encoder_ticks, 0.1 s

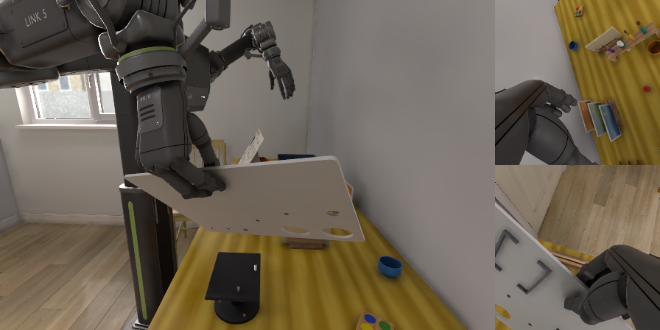R joints -50 74 58 90 82 -81 91, 383 -589 317, 36 57 -74, -3 -78 -62, 0, tips 13 34 103, 20 45 105, 5 44 105, -8 36 47, -18 35 43. L joints 131 38 -112 128 -84 69 -155, 402 101 440, 6 47 -88, -56 74 36, 81, tips 13 10 103, 18 -89 104, 3 -90 105, -11 -90 102, -24 -88 86. Torso joints 849. Base. Camera 472 -848 406, -19 95 -25, 98 19 0
1481,2891,2703,3070,2986,1125,3079,0,13,34,103,20,45,105,5,44,105,-8,36,47,-18,35,43,3544,2475,776,3504,1089,2833,286,81,13,10,103,18,-89,104,3,-90,105,-11,-90,102,-24,-88,86,849,0,0,2048

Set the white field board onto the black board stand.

1459,2803,2755,3133,3065,1126,3128,0,19,71,77,14,23,92,3,24,91,-8,36,46,-18,35,43,3545,2475,776,3504,1089,2833,285,81,13,10,103,18,-89,104,3,-90,105,-11,-90,102,-24,-88,86,848,0,0,2048
